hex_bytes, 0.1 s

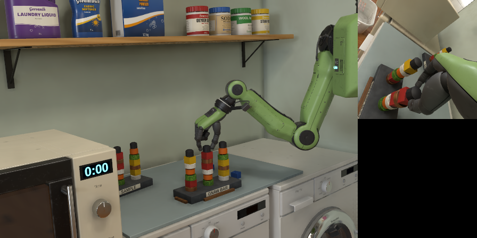R 81 329 1343, -8 98 20, -94 0 -35, 15, tips 15 26 124, 15 70 126, 6 44 74, -10 41 66. Base. Camera 508, -1 17 99, 100 5 0

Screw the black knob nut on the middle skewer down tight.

800800800800800800E6E8007EC8018017DC800800800800800800800800800800
